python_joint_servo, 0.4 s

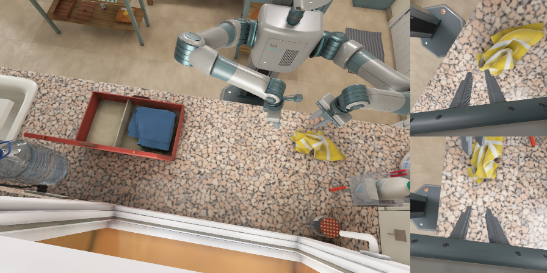R joints 125 27 -104 110 -56 63 -11, 510 6 1069, 2 35 -94, 100 -5 0, 34. L joints 109 40 -79 114 117 -102 36, 483 169 1077, -4 -6 -100, 69 72 -7, 30. Torso joints 603. Base. Camera 940 -261 1987, -31 -5 -95, -17 98 1
right.servo_j([2.175, 0.476, -1.807, 1.923, -0.984, 1.096, -0.193])
right.gripper.move(0.034)
left.servo_j([1.906, 0.705, -1.372, 1.995, 2.038, -1.785, 0.622])
left.gripper.move(0.030)
torso.move(0.603)
base.move(0.000, 0.000, 0.000)

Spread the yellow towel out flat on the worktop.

right.servo_j([2.123, 0.324, -1.846, 1.922, -1.079, 0.910, -0.053])
right.gripper.move(0.042)
left.servo_j([1.874, 0.930, -1.416, 2.136, 1.957, -1.789, 0.778])
left.gripper.move(0.036)
torso.move(0.602)
